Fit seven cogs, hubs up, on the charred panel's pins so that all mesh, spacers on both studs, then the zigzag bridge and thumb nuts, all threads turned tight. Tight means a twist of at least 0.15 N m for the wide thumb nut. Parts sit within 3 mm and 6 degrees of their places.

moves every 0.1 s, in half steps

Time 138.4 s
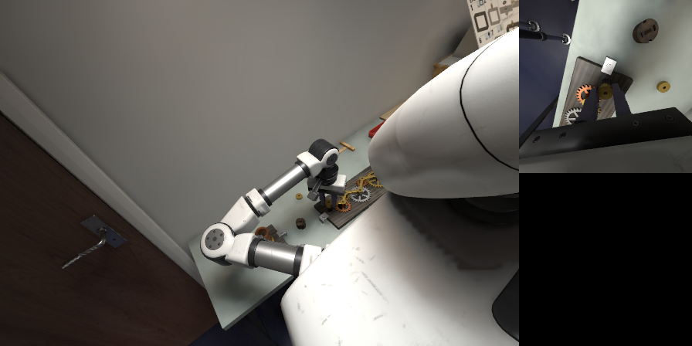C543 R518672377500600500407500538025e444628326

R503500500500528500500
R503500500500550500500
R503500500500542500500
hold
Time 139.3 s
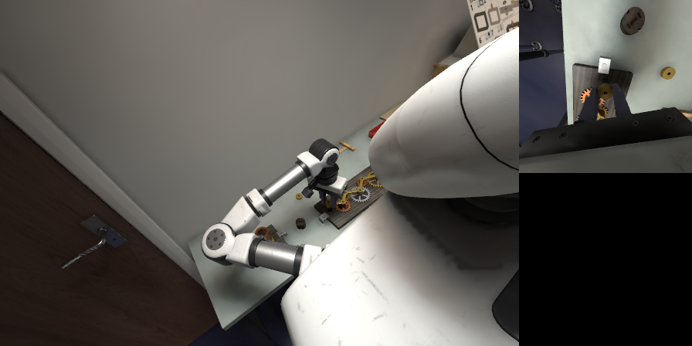C543 R518672377500600500419500559031e445629326

hold
R500498500
R499486502500498500500
R496472505500492500500
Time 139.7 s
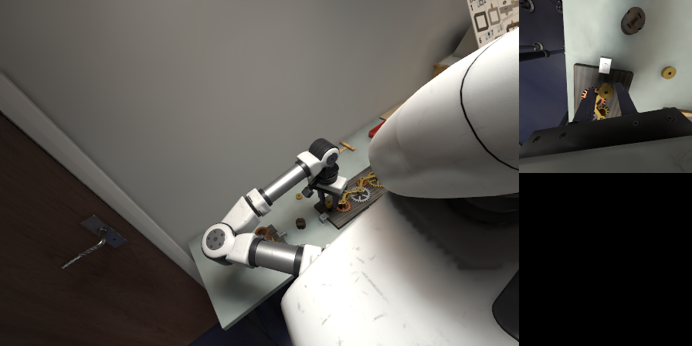C543 R518671377500600500419500559036e445629326

R486470512500480500500
R476478522500468500500
R469488529500462500500
R467492531500460500500e498470486
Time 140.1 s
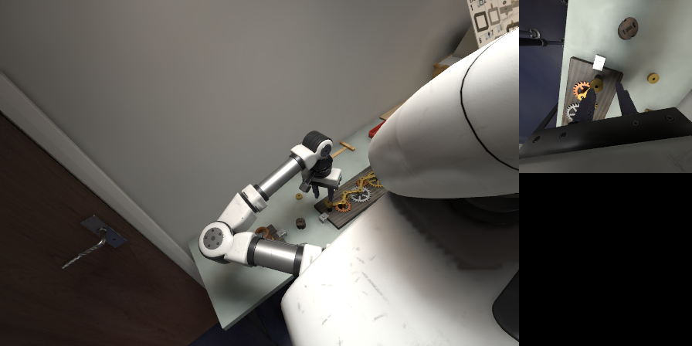C543 R514666381500600500409500542036e444625325

R465496531500460500500e500452483
R465498531500458500500e501460486
R466500532500458500500
R466500532500460500500
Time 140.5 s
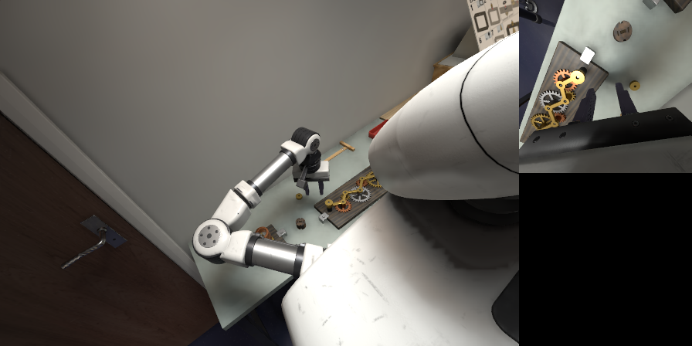C543 R507666387500600500401500514036e444618323

R465502531500460500500
R465506531500460500500
R465510531500460500500
R467514531500460500500
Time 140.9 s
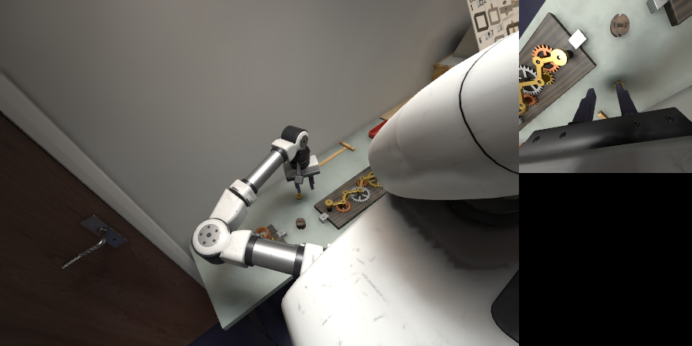C543 R500667394501600500401501486036e444618322

R471520529500460500500
R475528524500460500500
R479536519499460502500
R485538514500462500500
